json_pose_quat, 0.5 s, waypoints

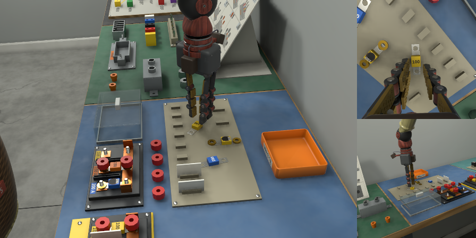R 607 278 48, 0 0 -100, -89 46 0, 25. Camera 696 -511 583, -15 81 -57, 99 15 -4
{"arm": {"position": [0.607, 0.278, 0.048], "rotation": [0.000, -0.520, 0.854, 0.000], "gripper": 0.025}}

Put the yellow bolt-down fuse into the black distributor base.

{"arm": {"position": [0.606, 0.276, 0.031], "rotation": [-0.001, -0.522, 0.853, 0.000]}}
